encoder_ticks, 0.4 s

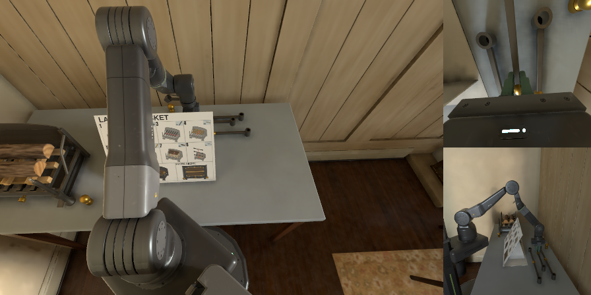R joints 49 67 71 0 42 -88, 393 -480 49, 0 0 -100, 64 -77 0, 12. Torso joints 520. Base. Camera -124 -59 809, 34 -43 -83, -78 -62 0
2602,2809,2861,2045,2522,1045,12,520,0,0,2048

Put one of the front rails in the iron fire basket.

2541,2690,2912,2044,2593,1106,0,521,0,0,2048
